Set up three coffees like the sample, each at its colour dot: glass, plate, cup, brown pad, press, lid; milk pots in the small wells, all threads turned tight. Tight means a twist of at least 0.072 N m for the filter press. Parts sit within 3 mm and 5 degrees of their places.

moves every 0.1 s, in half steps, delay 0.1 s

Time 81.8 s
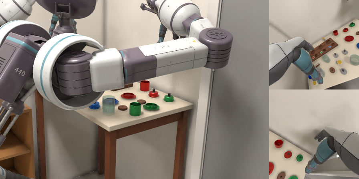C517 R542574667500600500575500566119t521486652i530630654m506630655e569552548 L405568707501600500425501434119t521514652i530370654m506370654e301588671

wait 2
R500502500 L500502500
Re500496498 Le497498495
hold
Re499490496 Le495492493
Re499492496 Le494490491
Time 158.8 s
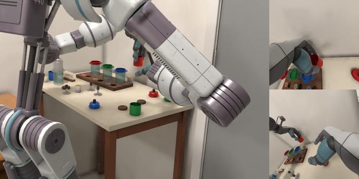C517 R514602647441537572577499564041t521516654i522600655m508555593e564579483 L504599723500600500460500408046t522477653i534411654m509411654e393580652

L408504571500504500500e428482515
L410504571500504500500
L410506569500506500500
L408508569500506500500
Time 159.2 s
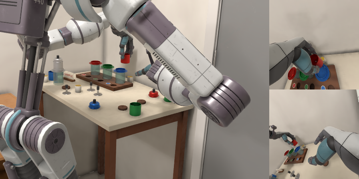C517 R514602647441537572577499564041t521516654i522600655m508555593e564579484 L486600737500600500457500410046t522477653i534411654m509411654e379576655

L408506571500504500500
L410504571500504498500
L410506571500506500500
L408506571500506500500
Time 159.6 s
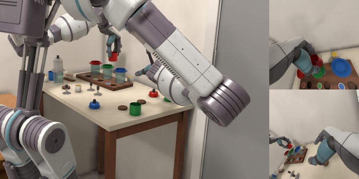C517 R514602647441537572577499564041t521516654i522600655m508555593e564579484 L467601751500600500454500411046t522477653i534411654m509411654e368573657

L412504569500506500500
L413506566500504500500
L429504556502504500500e470476509
L448504539
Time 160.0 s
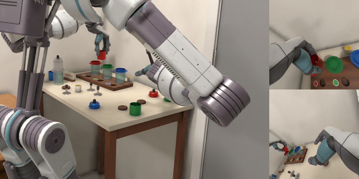C517 R514602647441537572577499564041t521516654i522600655m508555593e564579483 L449602765500600499450499413046t522477653i534411654m509411654e361568659

L472500521500502500500
L488500508
hold
hold
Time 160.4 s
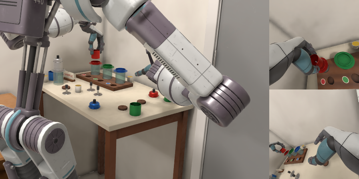C517 R514602647441537572577499564041t521516654i522600655m508555593e564579484 L442603770500600499449500414046t522477653i534411654m509411654e358565660

hold
L500508500502500500500
L500518500
L500524500
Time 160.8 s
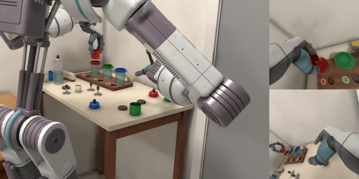C517 R514602647441537572577499564041t521516654i522600655m508555593e564579484 L442603770500600500449500414046t522477653i534411654m509411654e358566659

L500520500
L500516500
L500514500
L500512500
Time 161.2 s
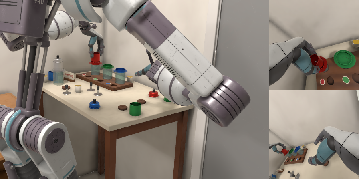C517 R514602647441537572577499564041t521516654i522600655m508555593e564579484 L442607770500600500449500414046t522477653i534411654m509411654e358567659

L500512500
L500512500
L500510500
L498506500
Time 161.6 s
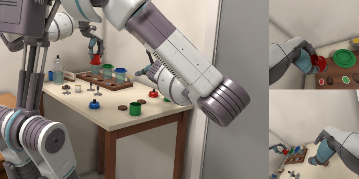C517 R514602647441537572577499564041t521516654i522600655m508555593e564579484 L442610770500600500449500414046t522477653i534411654m509411654e359568658

hold
L496502499
hold
hold
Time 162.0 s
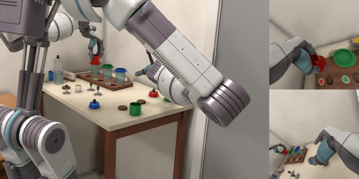C517 R514602647441537572577499564041t521516654i522600655m508555593e564579483 L441610770500600500449500414046t522477653i534411654m509411654e358568658

hold
L500502502500498500500t500494499i500503499m500503499
Lt500501500i500501500m500501500
Li500499500m500499500
L500500500
Lt501500500i500498500m500498500
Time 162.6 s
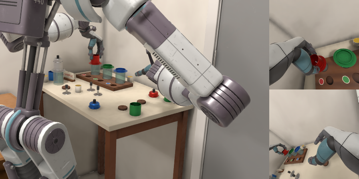C517 R514602647441537572577499564041t521516654i522600655m508555593e564579484 L441611770500600500449500414049t522479653i534410654m509410654e358568658

Lt500501500
L500498500t500505500i500494500m500494500
L500494500t500508500i500491500m500490500
L500482500t500508500i500490500m500489500
L498468498t500504500
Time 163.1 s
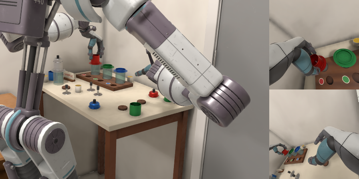C517 R514602647441537572577499564041t521516654i522600655m508555593e564579484 L441610770500600500449500414062t522484653i534402655m509402655e358568658

L491446484
L480434464
L467448437
L458478415
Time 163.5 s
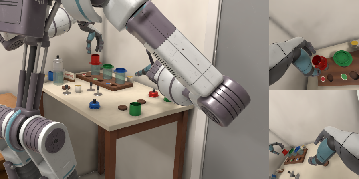C517 R514602647441537572577499564041t521516654i522600655m508555593e564579484 L439599766500600501449501414069t522487653i534398654m509397655e354566658

L452508404
L452522406
L452532406
L452534406e410498445
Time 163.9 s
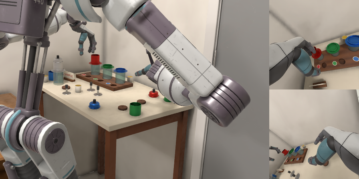C517 R514602647441537572577499564041t521516654i522600655m508555593e564579483 L430600747500600502449501414070t522487653i534398654m509397655e336569649

L452534404
L452532406
L452536404496502499500
L454536408
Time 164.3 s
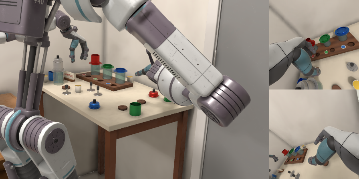C517 R514602647441537572577499564041t521516654i522600655m508555593e564579484 L420607729500600502449501414070t522487653i534398654m509397655e318568637

L455544411
L458554417
L465568433
L474576451
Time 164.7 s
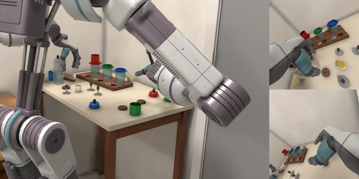C517 R514602647441537572577499564041t521516654i522600655m508555593e564579484 L412616711500600501449501414070t522487653i534398654m509397655e304564625

L487566473
L494546489
L500522500
L500510498
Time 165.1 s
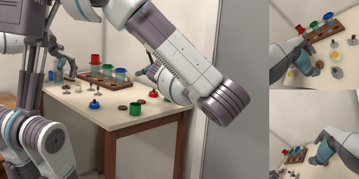C517 R514602647441537572577499564041t521516654i522600655m508555593e564579484 L409628706500600500449500414070t522487653i534398654m509397655e300566618

hold
hold
hold
L500514502t500494500i500504500m500503500
L497528504t500493500i500505500m500505500
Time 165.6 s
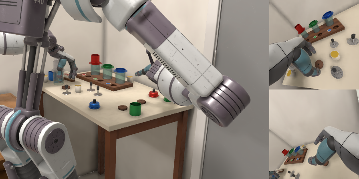C517 R514602647441537572577499564041t521516654i522600655m508555593e564579484 L409628706500600500449500414069t522487653i534398654m509397655e301567618

L498538502i500505500
L498538502t500496500i500505500m500505500
L500536500t500497500i500505500m500505500
L500532500t500497500i500505500m500505500
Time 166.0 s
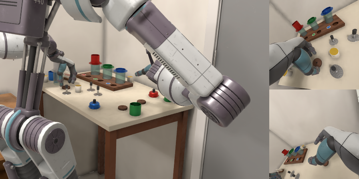C517 R514602647441537572577499564041t521516654i522600655m508555593e564579484 L409636706500600500449500414056t522480653i534404655m509403655e302569616

L500524500t499497500i500505500m500505500
L500516500t499496500i500505500m500505500
Li500505500m500505500
Lt500496500i500505500m500505500
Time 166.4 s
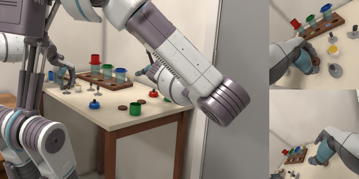C517 R514602647441537572577499564041t521516654i522600655m508555593e564579484 L409639706500600500449500414048t521478653i534410655m509409654e303572615

Lt500495500i500505500m500505500
Li500505500m500505500
Lt500494500i500505500m500505500
Lt500494500i500505500m501505500
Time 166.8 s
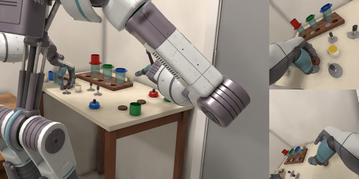C517 R514602647441537572577499564041t521516654i522600655m508555593e564579484 L409639706500600500449500414040t521475654i534415655m509415655e303572615

Lt500499500i500506500m501502500
Lt500496499i499501499
Lt501492499i499502499m500502499
L498502500
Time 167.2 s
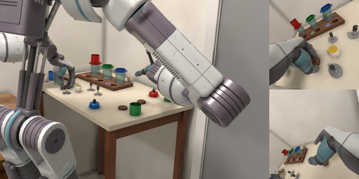C517 R514602647441537572577499564041t521516654i522600655m508555593e564579484 L409639706500600500449500414038t521476654i534417655m509417655e303572615

L498492500t501491499i500503500m499503499
L500480502
L500468502
L500472500t500495499
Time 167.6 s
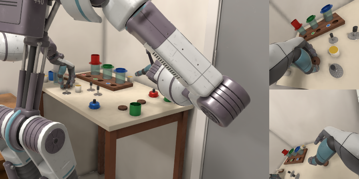C517 R514602647441537572577499564041t521516654i522600655m508555593e564579484 L409637707500600500449500414037t522474654i534416655m509417655e303571616

L500486498
hold
Lm500502499
hold
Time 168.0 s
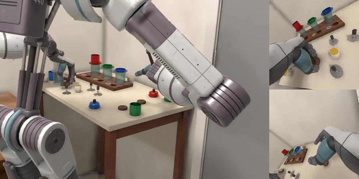C517 R514602647441537572577499564041t521516654i522600655m508555593e564579484 L409634706500600500449500414037t521474653i534417655m509417655e302569616

L500496500
L502484502
L504468509
L513446529500502500500
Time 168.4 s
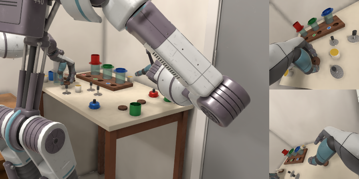C517 R514602647441537572577499564041t521516654i522600655m508555593e564579484 L409632707500600500449500414037t521474653i534417655m509417654e302569617

L525432551500506500500
L539430574498508500500
L547440588498508500500
L550446594500506500500
